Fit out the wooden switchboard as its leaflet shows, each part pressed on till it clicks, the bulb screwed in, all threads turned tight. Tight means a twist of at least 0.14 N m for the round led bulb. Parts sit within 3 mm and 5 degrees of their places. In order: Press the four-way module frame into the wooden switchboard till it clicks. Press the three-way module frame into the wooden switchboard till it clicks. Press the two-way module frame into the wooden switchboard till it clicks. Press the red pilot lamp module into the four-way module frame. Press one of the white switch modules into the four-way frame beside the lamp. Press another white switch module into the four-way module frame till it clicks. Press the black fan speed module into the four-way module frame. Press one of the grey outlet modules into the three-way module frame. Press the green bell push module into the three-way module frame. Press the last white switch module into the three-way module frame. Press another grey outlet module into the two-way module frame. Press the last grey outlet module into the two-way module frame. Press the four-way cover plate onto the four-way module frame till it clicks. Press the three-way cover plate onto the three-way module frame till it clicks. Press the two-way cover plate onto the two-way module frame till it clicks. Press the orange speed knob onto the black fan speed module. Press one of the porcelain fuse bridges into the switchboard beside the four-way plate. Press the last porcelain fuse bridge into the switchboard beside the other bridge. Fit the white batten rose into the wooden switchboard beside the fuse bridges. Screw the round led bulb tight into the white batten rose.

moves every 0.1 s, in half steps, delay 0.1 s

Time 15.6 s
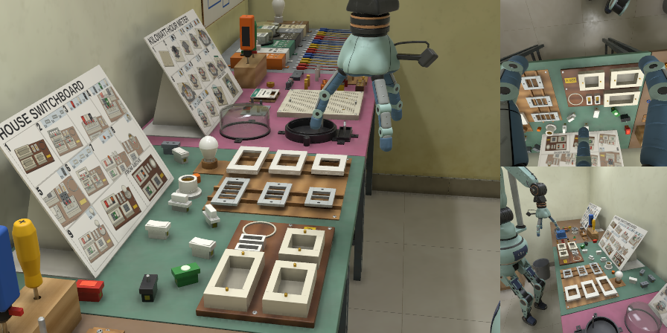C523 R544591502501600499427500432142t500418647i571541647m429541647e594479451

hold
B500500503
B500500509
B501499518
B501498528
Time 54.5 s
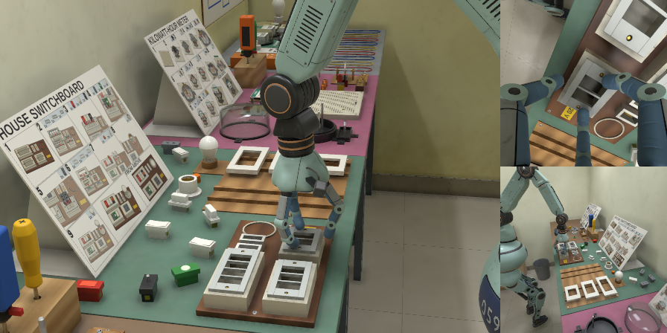C523 R521639502512599498403512521055t500463647i531517646m470517646e549502476

R500478500
R500480500i501501500m499500500
Ri499497498m501498499
Ri498497498m502497499
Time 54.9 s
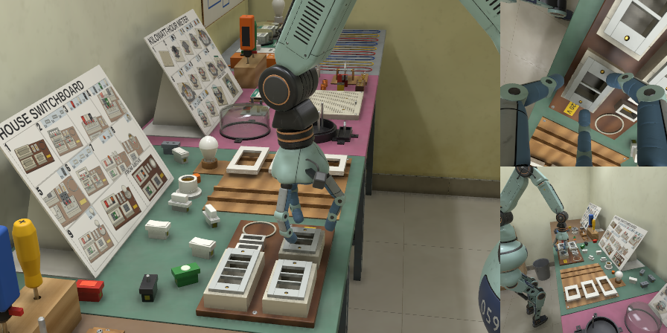C523 R521635502513599497403513521062t500463647i534522648m466521648e551500475

hold
hold
R500500498
B500499500
R501500496 B500498500
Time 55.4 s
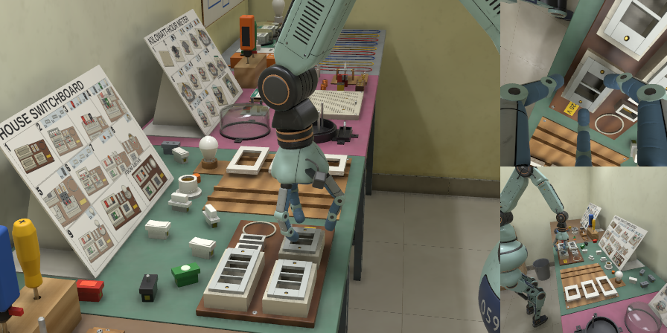C523 R521635501513599497403513521058t500463647i532519647m468519647e551500475

R501500496 B500497500
R501500496 B500497500
R503500493 B500497500
R502500491 B500496500
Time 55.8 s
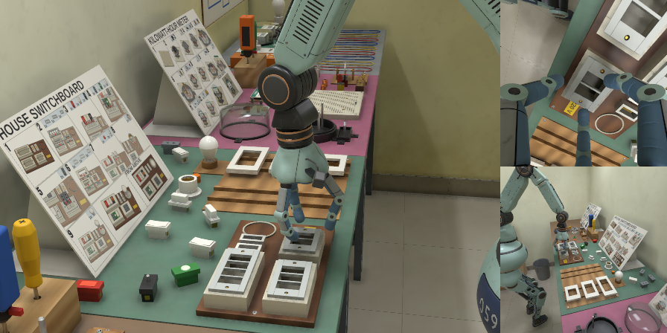C523 R521635502513599497403513521058t500463647i532519647m468519647e551500475

R502500489 B500495500
R502502489 B501494500
R504500487 B501493500
R503500485 B500493500
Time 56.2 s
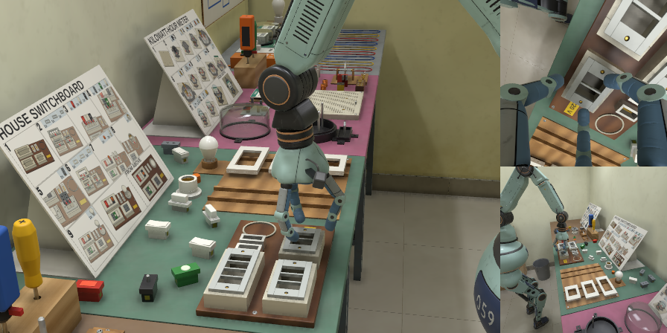C523 R521635502513599498403513521058t500463647i532519647m468519647e550499476

R503500485 B500492500
R505500483 B500492500
R505500483 B501491500
R505500481 B501491500
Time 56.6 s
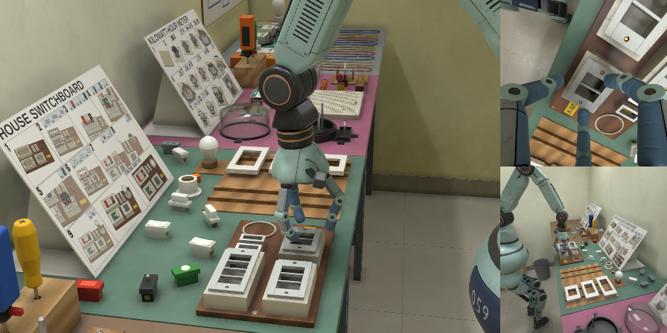C523 R521635501513599498403513521058t500463647i532519647m468519647e550498478

R504500479 B500490500
R506500479 B500489499
R507500480 B500488499
R504500479 B501488500
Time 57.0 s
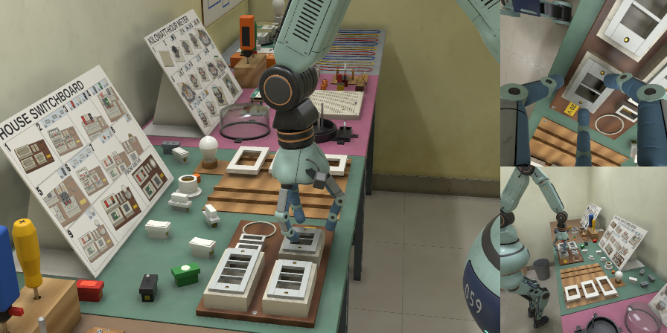C523 R521635501513599498403513521058t500463647i532519647m468519647e549497480

R505500475 B501488500
R505500475 B501488500
R507502474 B500487500
R507502472 B500486500
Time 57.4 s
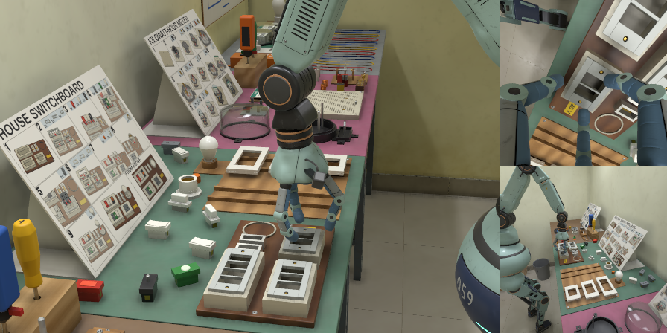C523 R521635501513599498403513521058t500463647i532519647m468519647e548496482

R507500472 B501486500
R507500472 B501486500
R507500470 B501485500
R507500470 B500484500
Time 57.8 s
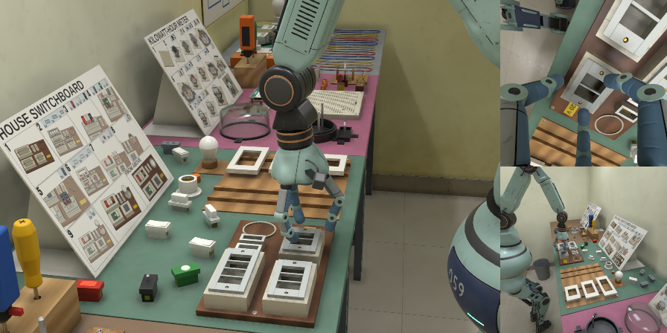C523 R521635501513599498403513522058t500463647i532519647m468519647e547495485

R509500470 B500484500
R509500470 B501484499
R508500468 B501484499
R508500466 B501484500
